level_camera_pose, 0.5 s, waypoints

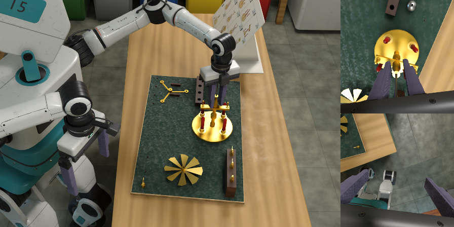R -187 939 696, 0 100 0, -47 0 -88, 128. L 189 1131 1144, 0 100 0, 93 0 36, 27. Base. Camera 2137, 2 72 69, 100 -2 0
R453735424500600500453500412128 L547783536500600500593500536027 B500500500

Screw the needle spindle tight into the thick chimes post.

L547783536500600500590500543000
